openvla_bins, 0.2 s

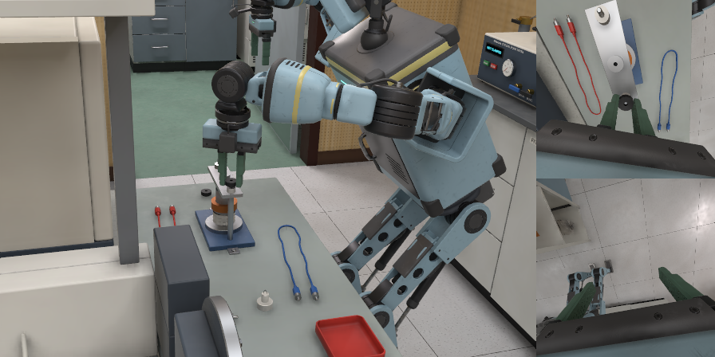R -26 -382 2036, -4 91 41, -30 -41 86, 110. L -76 2 1340, -4 91 41, 98 12 -16, 23. Base. Camera 716, 4 -91 -42

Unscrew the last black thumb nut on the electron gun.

128 128 128 128 128 128 255 128 128 129 133 45 91 31 128 128 128
